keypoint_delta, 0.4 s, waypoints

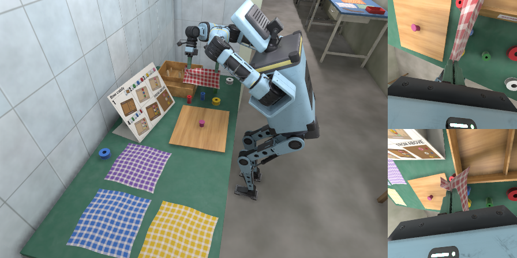R -10 691 1323, -8 92 -37, 21 38 90, 2. L 164 691 1284, -9 93 -37, 20 38 91, 2. Base. Camera 912, 2 68 73, 100 -3 0

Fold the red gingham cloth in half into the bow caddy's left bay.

R500500499501501504499498496 L500500499500498496501501504 B503493493
